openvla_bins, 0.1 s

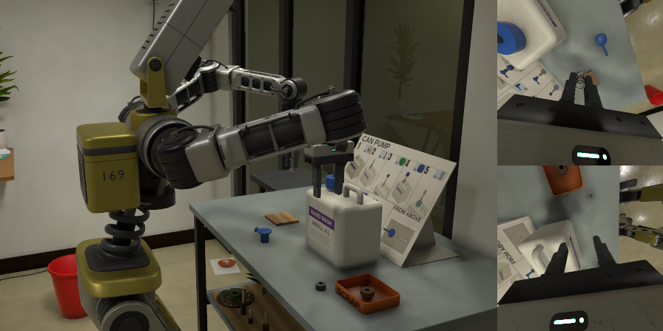R 191 61 1297, 1 97 26, -92 11 -38, 48. L 124 -9 1529, 0 97 26, -92 -10 38, 16. Base. Camera 612, -1 -97 -26

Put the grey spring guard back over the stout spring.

125 143 120 128 118 125 111 140 119 116 128 128 128 21 128 128 128
